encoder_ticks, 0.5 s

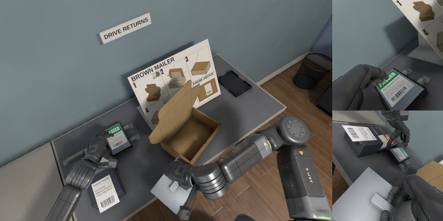R joints 103 23 -77 129 67 -86 68, 366 35 931, -1 0 -100, 78 62 0, 7, tips 18 30 108, 19 60 110, 6 45 63, -10 43 56, -22 42 51. L joints 71 63 -55 108 56 -52 45, 596 260 896, 27 -24 -93, -95 8 -30, 91, tips 15 6 124, 21 -99 126, 4 -99 125, -13 -100 122, -28 -99 105. Torso joints 181. Base. Camera 192 64 1644, 56 -9 -82, -28 -96 -8
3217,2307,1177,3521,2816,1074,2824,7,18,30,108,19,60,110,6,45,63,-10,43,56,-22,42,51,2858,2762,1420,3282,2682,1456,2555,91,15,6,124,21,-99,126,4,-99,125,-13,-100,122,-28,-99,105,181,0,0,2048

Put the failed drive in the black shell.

3218,2306,1177,3521,2816,1074,2825,0,19,50,94,23,35,90,6,45,63,-10,43,56,-21,41,51,2846,2761,1423,3290,2647,1453,2601,91,15,6,124,21,-99,126,4,-99,125,-13,-100,122,-28,-100,105,181,0,0,2048
